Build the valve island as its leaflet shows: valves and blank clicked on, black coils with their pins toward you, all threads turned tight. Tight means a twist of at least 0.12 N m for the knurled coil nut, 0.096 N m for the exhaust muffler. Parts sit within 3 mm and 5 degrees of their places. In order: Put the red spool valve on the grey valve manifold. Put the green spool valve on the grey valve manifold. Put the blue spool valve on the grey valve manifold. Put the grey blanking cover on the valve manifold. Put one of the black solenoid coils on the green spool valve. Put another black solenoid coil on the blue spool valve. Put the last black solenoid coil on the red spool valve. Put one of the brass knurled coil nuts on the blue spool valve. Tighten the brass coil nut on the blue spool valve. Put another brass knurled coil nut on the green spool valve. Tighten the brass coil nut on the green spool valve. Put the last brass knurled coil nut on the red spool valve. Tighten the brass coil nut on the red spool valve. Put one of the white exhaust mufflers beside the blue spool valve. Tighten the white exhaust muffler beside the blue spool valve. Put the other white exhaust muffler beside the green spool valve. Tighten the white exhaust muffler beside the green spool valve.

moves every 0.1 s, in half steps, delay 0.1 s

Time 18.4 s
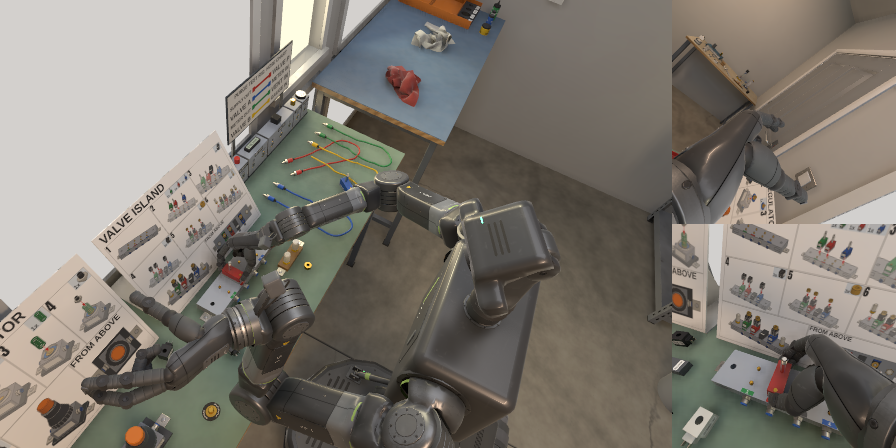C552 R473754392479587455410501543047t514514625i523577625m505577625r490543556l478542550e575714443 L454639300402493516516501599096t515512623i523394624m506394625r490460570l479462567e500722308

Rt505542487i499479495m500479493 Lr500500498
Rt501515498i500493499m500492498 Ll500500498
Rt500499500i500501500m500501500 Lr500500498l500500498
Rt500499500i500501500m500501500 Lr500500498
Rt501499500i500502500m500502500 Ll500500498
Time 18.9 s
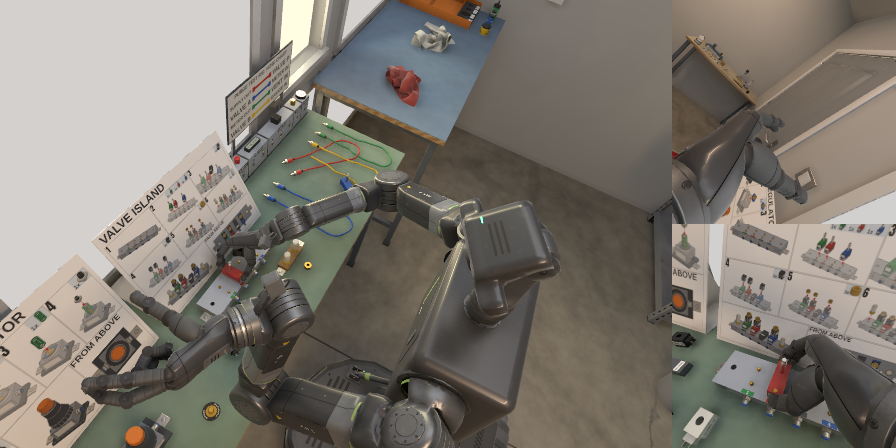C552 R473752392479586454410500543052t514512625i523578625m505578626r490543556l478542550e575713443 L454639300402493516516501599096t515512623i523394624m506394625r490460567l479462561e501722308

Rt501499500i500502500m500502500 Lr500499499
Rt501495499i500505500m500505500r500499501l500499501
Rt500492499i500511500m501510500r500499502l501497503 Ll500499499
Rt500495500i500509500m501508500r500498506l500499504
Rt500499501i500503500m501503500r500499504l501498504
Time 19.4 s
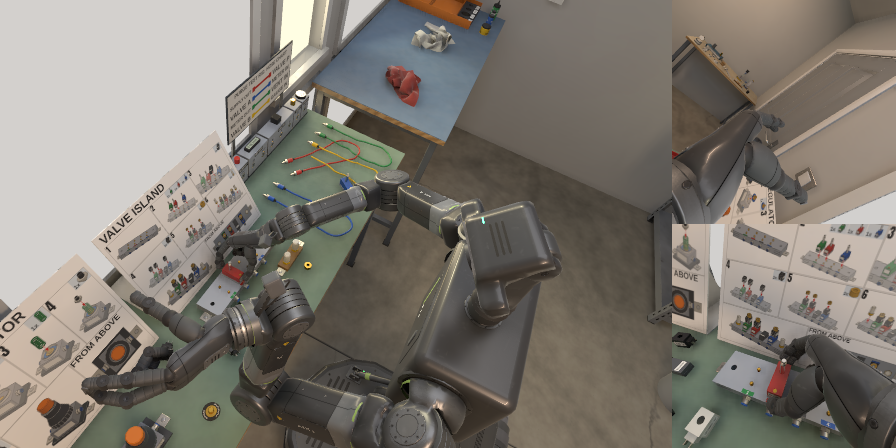C552 R473753392479587454410501543069t515505624i523589625m506588626r490541560l478540554e575713443 L454639300402493516516501599096t515512623i523394624m506394625r490460566l478461559e501722308

R501496498i500498500m500499500r500499506l501499505
R501484498t500502500r500499505
R502468501502500501500l500501503
R505446508507498504500l500500502
R509432515516492513500r500500501
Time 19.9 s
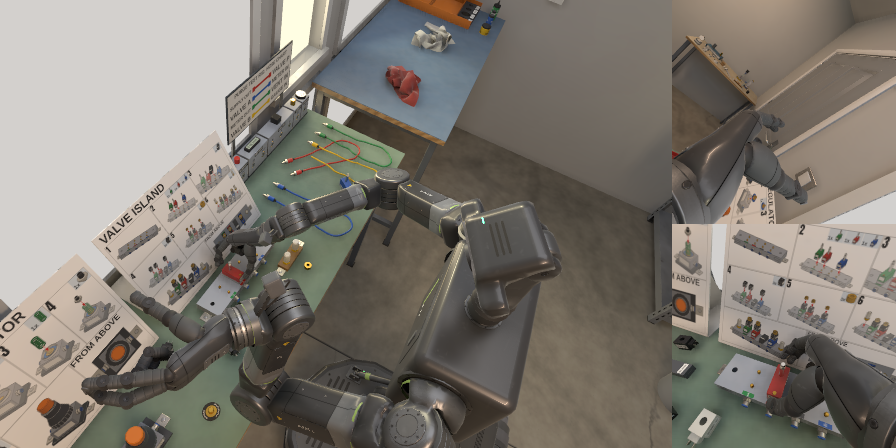C552 R474746393478588457409498542065t515507624i523587626m506587626r490540565l478539559e575711444 L454639300402493516516501599096t515512623i523394624m506394625r490460566l478461559e501722308

R515436529535486523500e522466529
R522456540551480531500
R525478550559476534500
R526492555562472533500
R528498563564468527500
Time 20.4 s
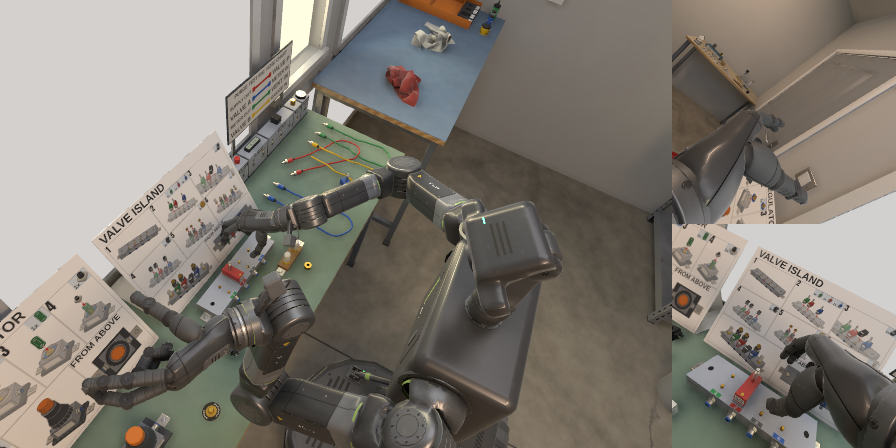C552 R478738405461592489409464518065t515507624i523587626m506587626r490540566l479539559e584706451 L454639300402493516516501599096t515512623i523394624m506394625r490460566l478461559e501722307

R528500571561464520500
R527500572555462511500
R525502568544464505500e545442529
R519506548531474501500
R513510528519484500500
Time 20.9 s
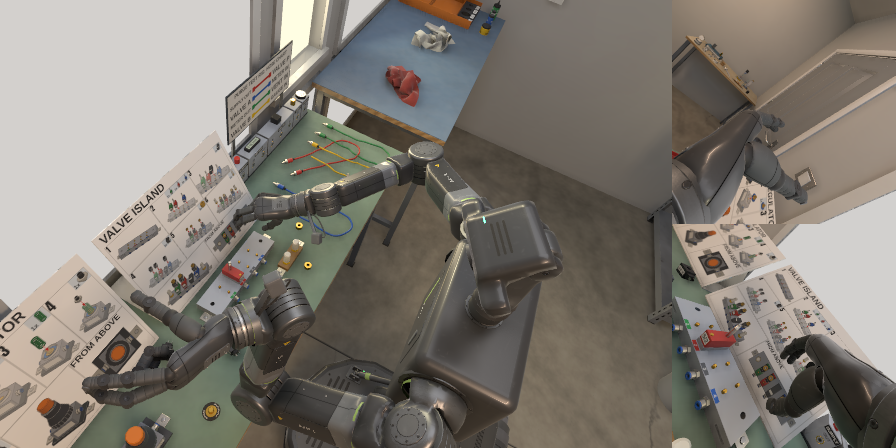C552 R483739422452586515414456473065t515507624i523587626m506587626r490540566l479539559e597695458 L454639300402493516516501599096t515512623i523394624m506394625r490460566l478461559e501722307

R506508509509492501500
R502502504504498500500
hold
hold
hold
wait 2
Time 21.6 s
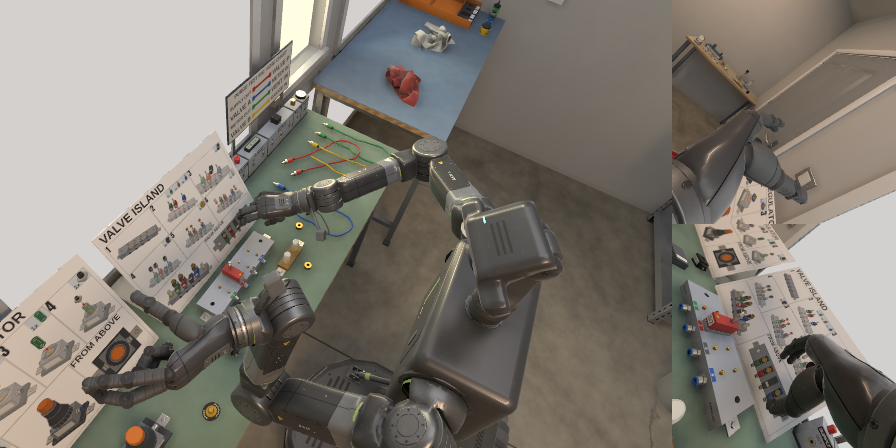C552 R484740424451585517415457469065t515507624i523587626m506587626r490540566l479539559e598695458 L454639300402493516516501599096t515512623i523394624m506394625r490460566l478461559e501722307

R500496496
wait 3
L503498499
L505492508499504502500
L506484523497510505500e492494497
L512474544493516510500e487490491
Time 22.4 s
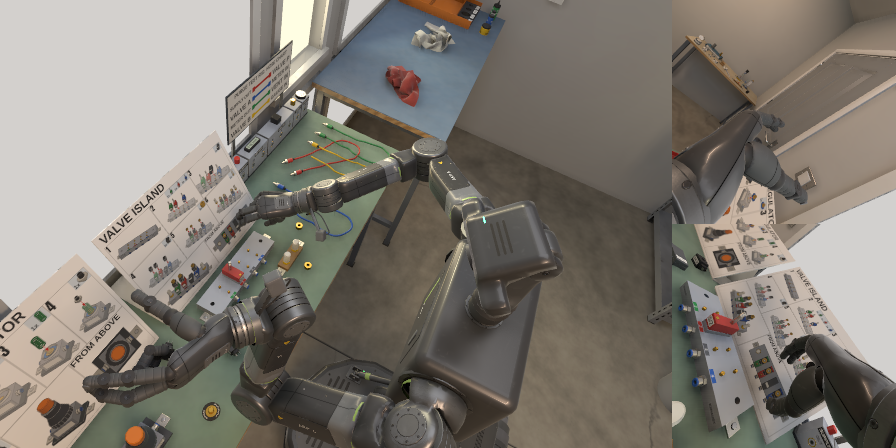C552 R484740424451585517415457469065t515507624i523587626m506587626r490540566l479539559e597695458 L454638302402492519519503598096t515512623i523394624m506394625r490460566l478461559e500721308

L519468562491522513500e483484489
L528462582489528517500e482478488
L536464602485536516500e478474486
L546470620480540516500e475470484
L556482631476544515500e474468481
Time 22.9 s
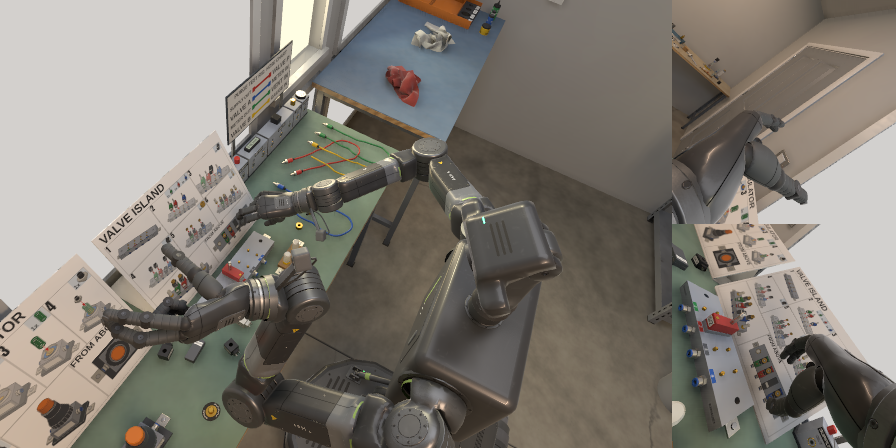C552 R484740424451585517415457469065t515507624i523587626m506587626r490540566l479539559e597695458 L462630326412483544542517589096t515512623i523394624m506394625r490460566l478461559e495716305

L563496638470546514500e472464477
L569518640465548510500e471462474
L571544637460546507500e472460470
L571570629456544502500e473458468
L565594616452540497500e474456467
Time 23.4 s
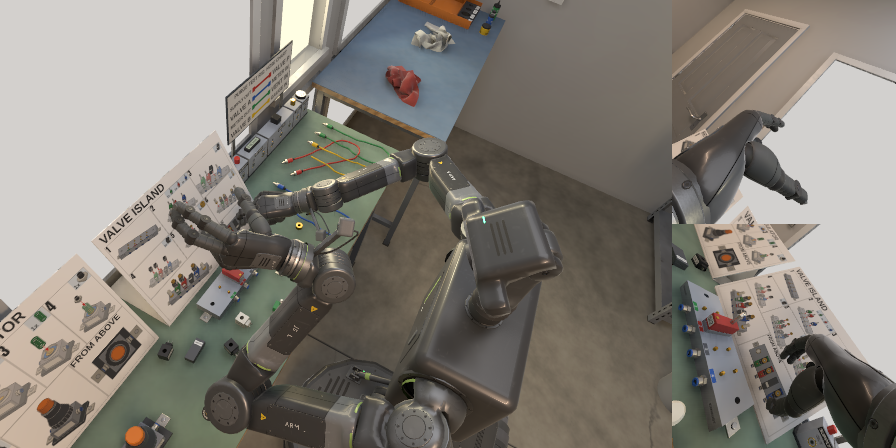C552 R484740424451585517415457469065t515507624i523587626m506587626r490540566l479539559e597695458 L480637362437496577568545558096t515512623i523394624m506394625r490460566l478461559e489706299

L557618599448534492500e476456468
L550638580443530489500e477456469
L545652560439524484500e478456471
L540658538437520483500e484458477
L537660519436518485500e487462480
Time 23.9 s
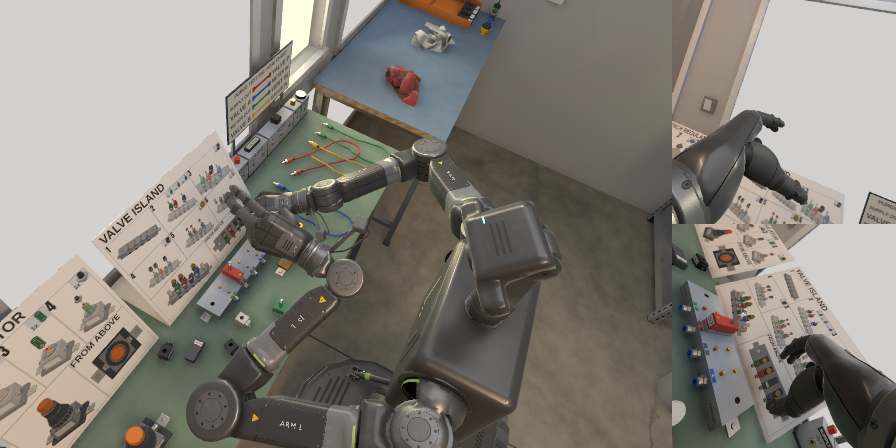C552 R484740424451586517415457469065t515507624i523587626m506587626r490540566l479539559e597695458 L492669381456535582581555520096t515512623i523394624m506394625r490460566l478461559e484695293

L534658503436514485500e490466489
L531646489439512484500e493468496
L526628479444508487500e494472501
L521610471450508489500e496476500
L518590469458506492500e496480500
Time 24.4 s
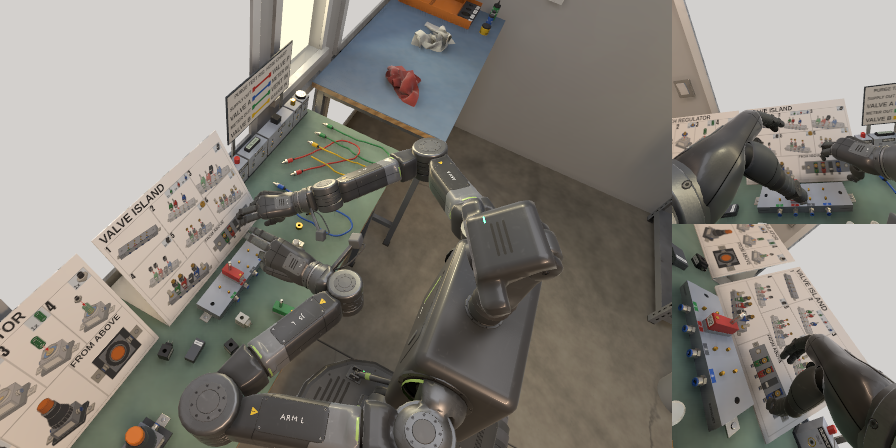C552 R484740424451585517415457469065t515507624i523587626m506587626r490540566l479539559e597695458 L500708380470576557587546485096t515512623i523394624m506394625r490460566l478461559e482688291

L512566470467504493500e497484501
L509544475477502495500e499488502
L505522484488500497500e499492502
hold
L502500497
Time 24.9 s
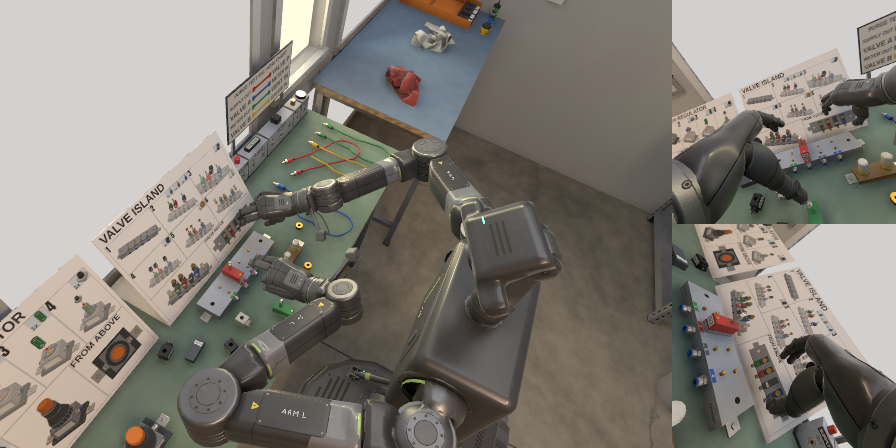C552 R484740424451585517415457469065t515507624i523587626m506587626r490540566l479539559e597695458 L502722374475588540589538474096t515512623i523394624m506394625r490460566l478461559e482686291

hold
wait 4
L503496495
hold
hold
hold
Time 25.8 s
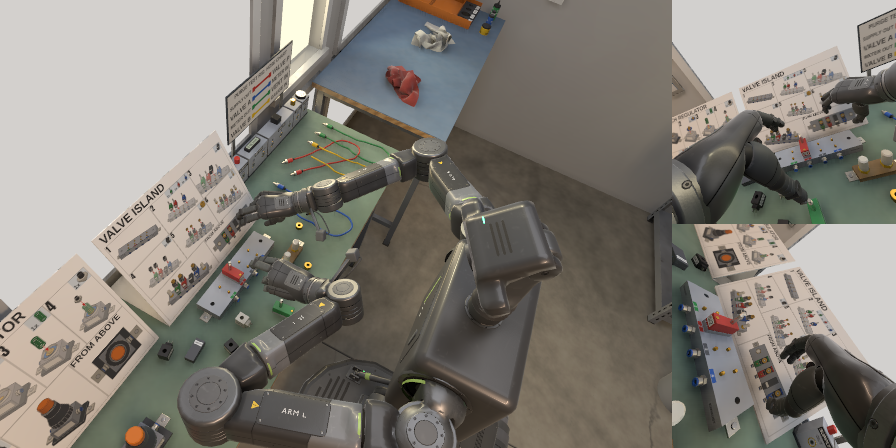C552 R484740424451585517415457469065t515507624i523587626m506587626r490540566l479539559e597695458 L502722373475588540589537474096t515512623i523394624m506394625r490460566l478461559e482686292

L504494493502502489500t500496501i500507501m500504500
L509496489504506476500t500491501i500513501m500509500
L518512483508512455500t500489501i501514501m500512500
L525534480510514440500t500488500i501505500m500512500
L521566483509512449500t500495500i500504500m500505500e511548414
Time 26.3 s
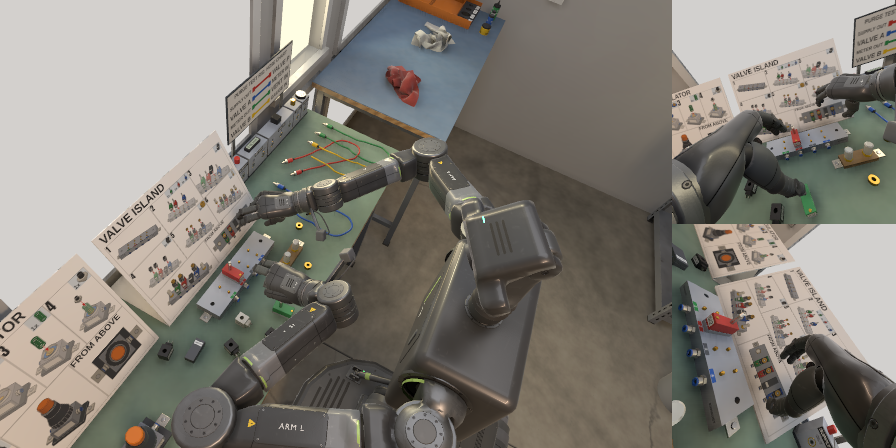C552 R484740424451585517415457469065t515507624i523587626m506587626r490540566l479539559e597695458 L507726371507589545594509468076t515499624i524408626m506408625r490460566l478461559e481690279

L512590489508508469500t500495500m500505500e516554439
L507592493504504486500t500489501i499507500m500505500r500500499l501500499e517552463
L505574496502502494500t500498500i500501500m500502500l501500500e515544481
L504552498e511530490
L504534498
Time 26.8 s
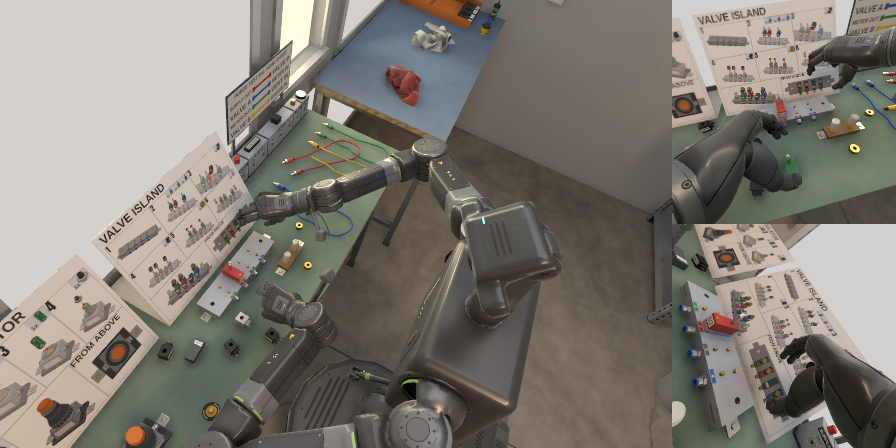C552 R484740424451586517415457469065t515507624i523587626m506587626r490540566l479539559e597695458 L509744370517587547594500465067t515494625i523412626m506411625r490460566l479461559e485701270

L501518498
hold
L501498498
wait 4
L501512498501498498500
L501528498
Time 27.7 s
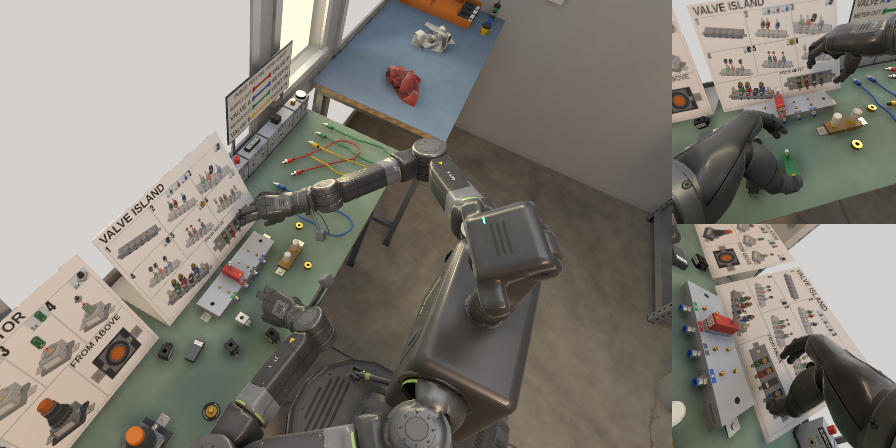C552 R484740424451585517415457469065t515507624i523587626m506587626r490540566l479539559e597695458 L509747370517587547594500466070t515496624i524411626m506411625r490460566l479461559e486703270

L500542496
L500546496500498500500e510522495
L502542497e508520498
L501534498t500497500i500502500m500503500e507518500
L501528498t500491500i500508500m500508500e507516497
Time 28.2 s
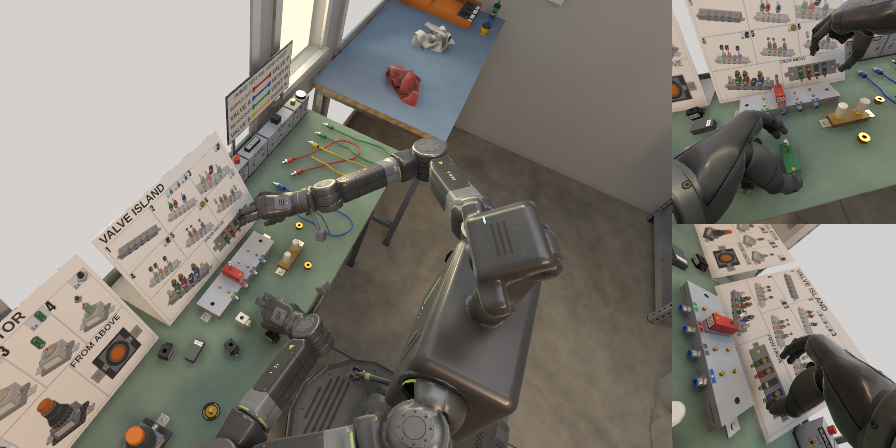C552 R484740424451586517415457469065t515507624i523587626m506587626r490540566l479539559e597695458 L509758370517587547594499467069t515495624i524411626m506411625r490460566l479461559e488709269

L501518498t500488500i500511500m500512500e506510499
L501508498t500488500i500511500m500512500e503504499
Lt500490500i500512500m500512500e500502500
Lt500492499i500504499m500504499
Lt502471494i499512498m500512496r500500498l500500498
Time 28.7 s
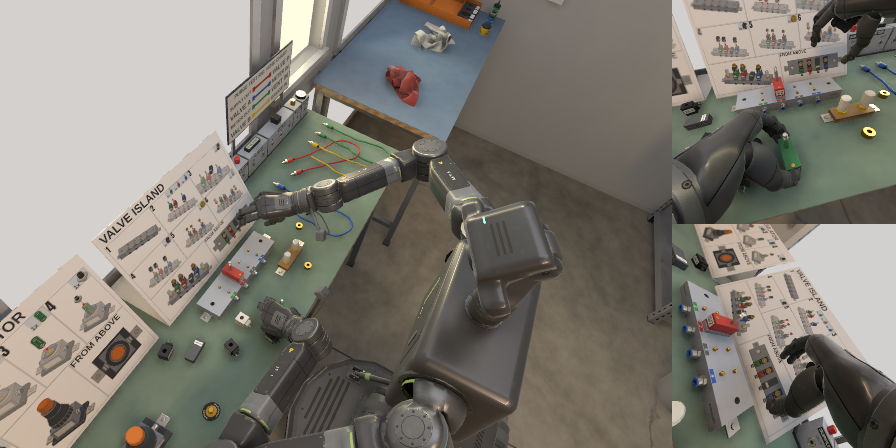C552 R484740424451585517415457469065t515507624i523587626m506587626r490540566l479539559e597695458 L509760370517586547594500467050t515487625i524423626m506422626r490460566l479461559e489710269

Lt504452483i498521495m499520492r500500497
Lt505449479i497525494m499524491l500500497
Lt505447477i497528492m499527490r500500497
Lt505448478r500500497l501499498
Ll501499498
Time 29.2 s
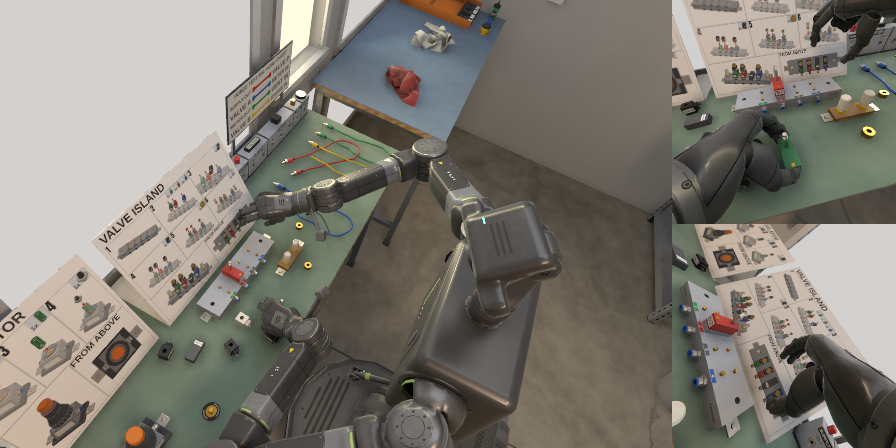C552 R484740424451585517415457469065t515507624i523587626m506587626r490540566l479539559e597695458 L509760370517587547594500467047t516484624i523422625m506422625r490460562l479461556e489710269

Lr500500497l501499498
hold
L501492498r500499497l500500498
L501480498
L498464499502500501500l500500498
L496452500
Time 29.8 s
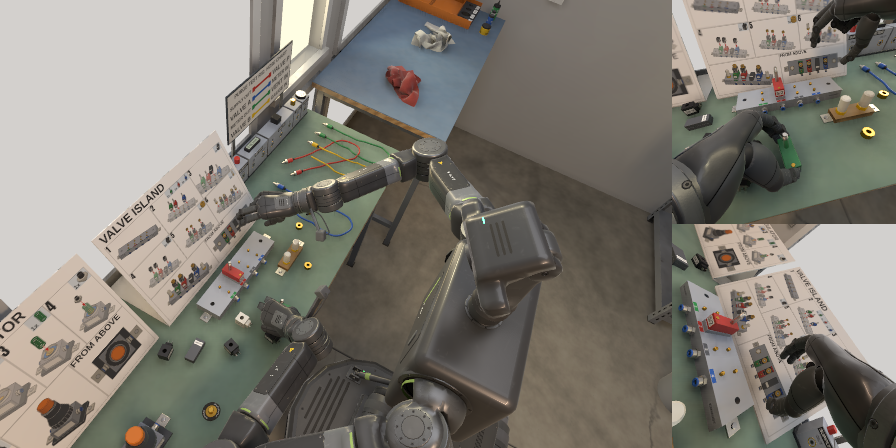C552 R484740424451585517415457469065t515507624i523587626m506587626r490540566l479539559e597695458 L509758370517587547594500467047t515484625i523422625m506422625r490459558l479460552e488709269

L485440505500500507500r499499499l500499499e485464509
L471434508497500515500e480454516
L448436514495498530500e481454526
L422448521491496547500r500499499e485464538
L402464527492498542500e486464525
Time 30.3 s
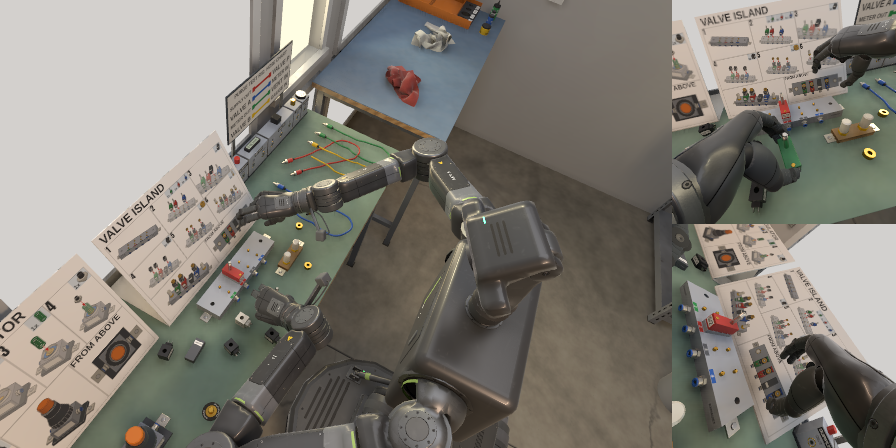C552 R484740424451585517415457469065t515507624i523587626m506587626r490540566l479539559e597695458 L500744372504589545594513467047t515484625i523422625m506422625r490458557l478459551e484699273

L388482530496506514500e490462493
L387496524500512481500e493460467
L394502517505516456500e494458461
L416508512508516455500e497470475
L439520510510510470500e499490490
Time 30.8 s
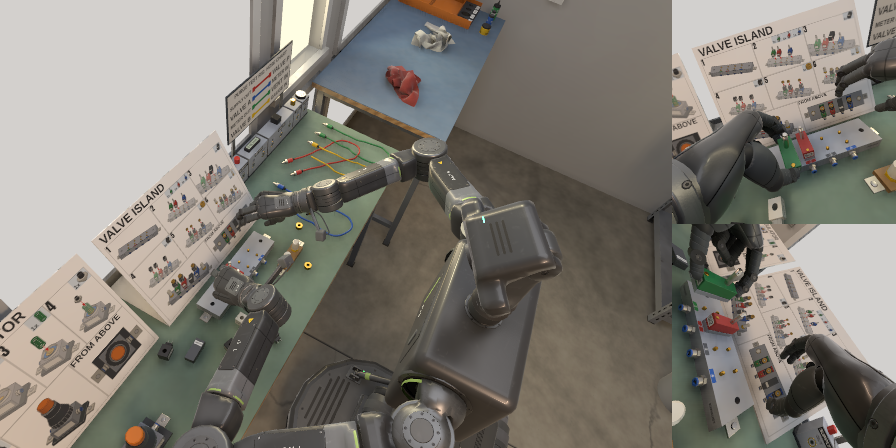C552 R484740424451586517415458469065t515507624i523587626m506587626r490540566l479539559e597695458 L474742379512590543591507460047t515484625i523422625m506422625r490457556l478459551e482690269

L468532505506506487500
L489536502503502495500
L500524500
L501512498
hold
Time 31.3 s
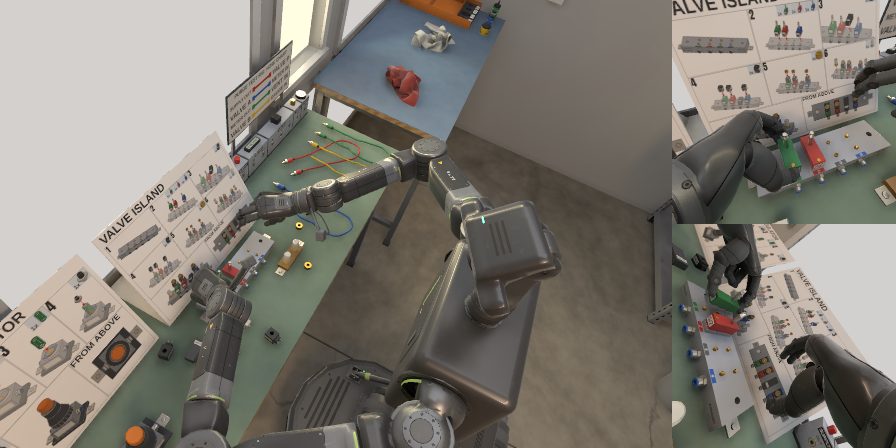C552 R484740424451585517415457469065t515507624i523587626m506587626r490540566l479539559e597695458 L468749380522586545590500456047t515484625i523422625m506422625r490457556l478459551e483692270

hold
hold
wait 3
L503502499496502500500
L503506499494502498500
L503510499
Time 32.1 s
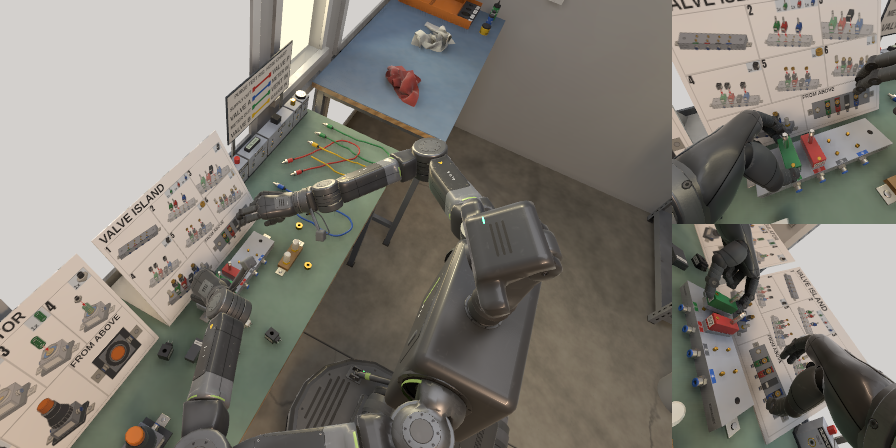C552 R484740424451585517415457469065t515507624i523587626m506587626r490540566l479539559e597695458 L468751380523587543590498456047t515484625i523422625m506422625r490457556l478459551e482692271

L501512498
L501512498
L501508498
L501506498
hold
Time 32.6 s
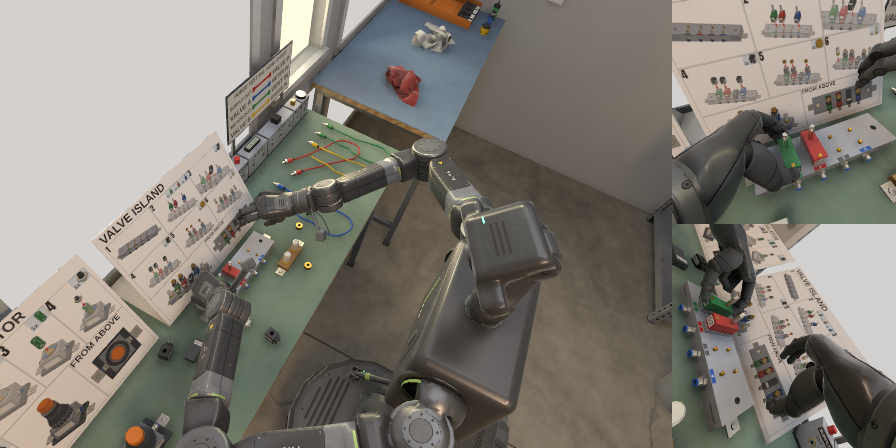C552 R484740424451585517415457469065t515507624i523587626m506587626r490540566l479539559e597695458 L468753380523587543590498456047t515484625i523422625m506422625r490457556l478459551e483694271

hold
L503508499
L503516502
L505524503
L505528503
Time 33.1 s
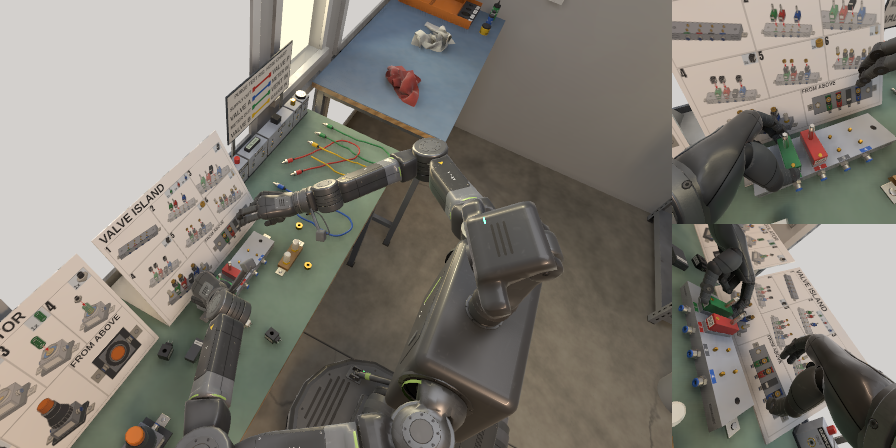C552 R484740423451585517415457469065t515507624i523587626m506587626r490540566l479539559e597695458 L468754381522587544590499456047t516485625i523423625m506423625r490457556l478459551e483695271

L505528503
L506526502
L506516502
R499500502 L506504499
L504494498
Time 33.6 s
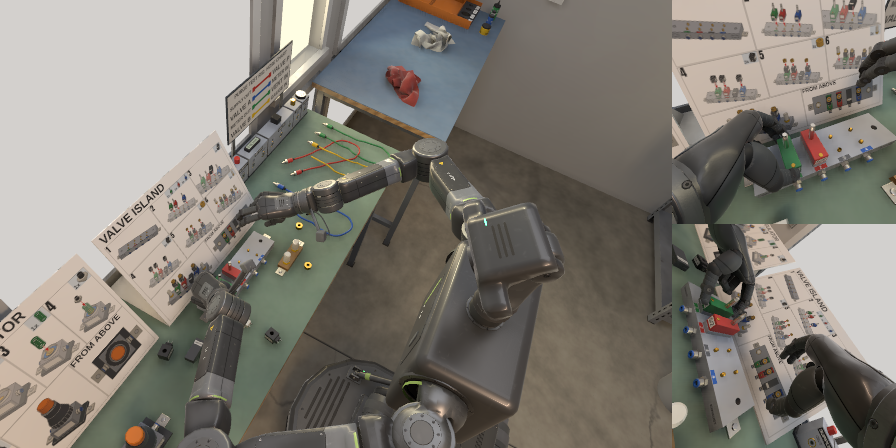C552 R484740424451586517415458469065t515507624i523587626m506587626r490540566l479539559e597695458 L468754380523587543590499456047t516485624i523423625m506423625r490457556l478459551e483695271

L504486498e496484502
L504486498e496484502
Le498490503
L504486498500502500500
hold
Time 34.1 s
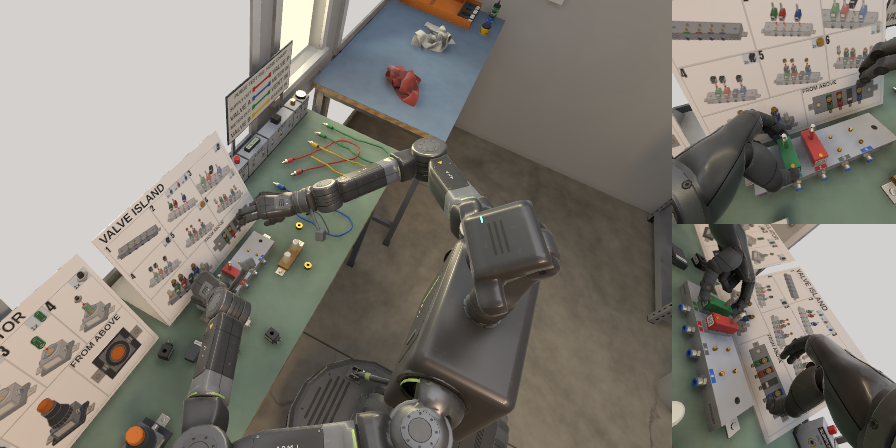C552 R484740424451586517415458469065t515507624i523587626m506587626r490540566l479539559e598695458 L468753380523588542590498456047t515484624i523422625m506422625r490457556l478459551e482693271

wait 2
Rt500497500i500502500m500502500 L504488498t503471493i499515497m500514496
Lt500501500i500501500m500501500
Li500499500m500499500
Lt500502500i500499500m500499500
Lt500501500i500499500m500499500
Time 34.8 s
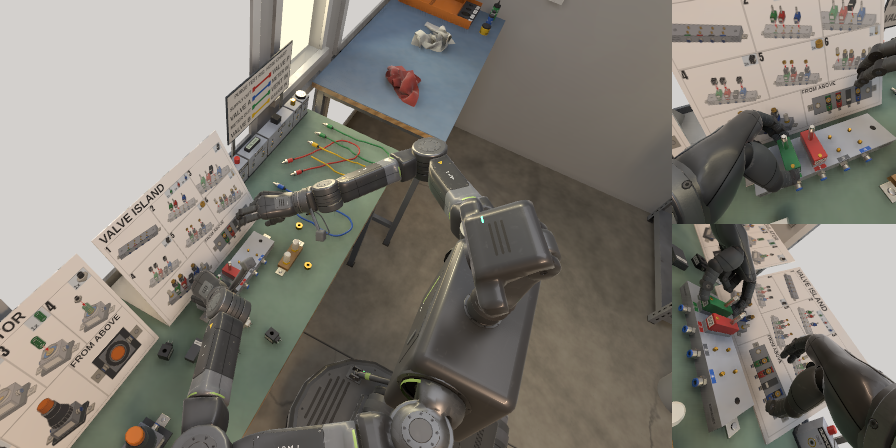C552 R484740424451585517415457469069t515505624i523589626m506589626r490540566l479539559e598695458 L468752380523588543590498456052t514487625i523419625m506419626r490457556l478459551e482692271

Lt500502500i500499500m500499500
Lt500509499i500493500m500493499r500500503l500501502
Li500489500m501489499r500501504l500502505
Lt501505500i500491500m501492500r500502507l500501504
Lt501500500i501498500m501499500
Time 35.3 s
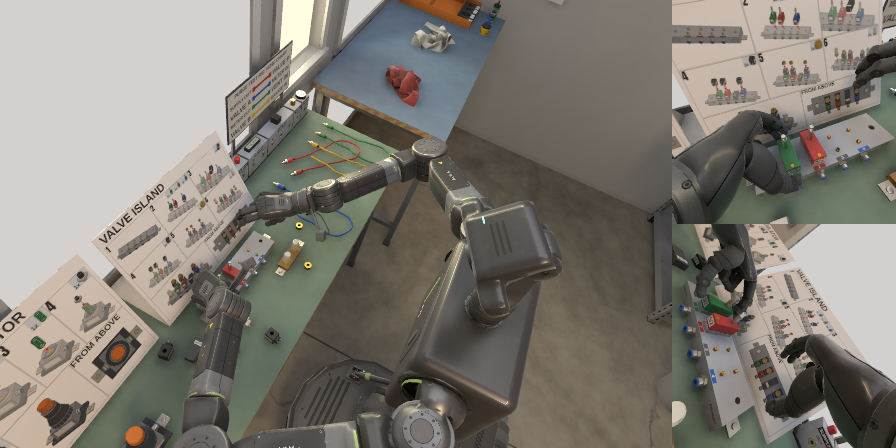C552 R484740424451585517415457469069t515504624i523589626m506589626r490540566l479539559e597695458 L468752380523588542589498455071t515495624i523408625m506409625r490459562l478460555e482692271

R505494503497502501500 L501490498i501504500m500504500r500499503l500500502
R514486511496506500500 L501476498i500505500r500500502
R535484527493516500500 L497456493501502506500m500503500r500500502
R558488547492530502500 L493438486500506514500l501500502
R577496564493542503500 L489436474498510532500
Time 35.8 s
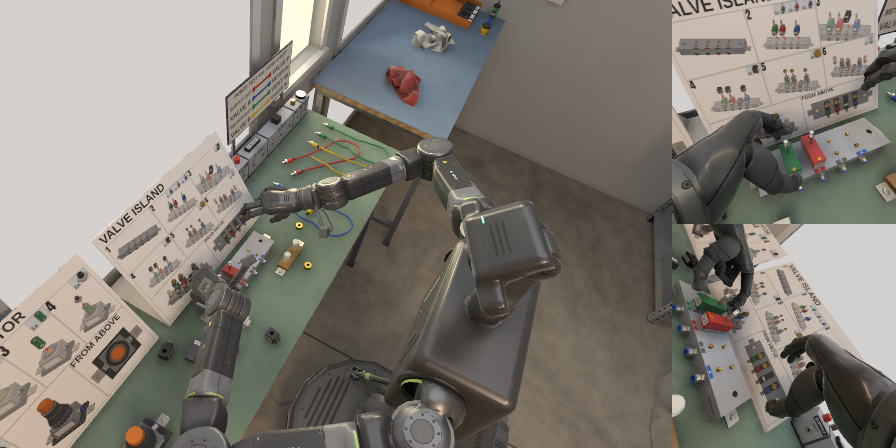C552 R490738429453586518412456480069t515504624i523589626m506589626r490540566l479539559e605695459 L467745379520588542589502454065t515493624i523413625m506413625r490459565l478460557e482689269

R587498575498548503500 L485448461495516552500r500501501
R590498578500550504500 L478470450493522567500l500501501
R589498579496550507500e574478500 L472488444489526572500e513498447
R588498581487550506500 L468498439485532567500
R590496582478548505500 L462500433480536561500
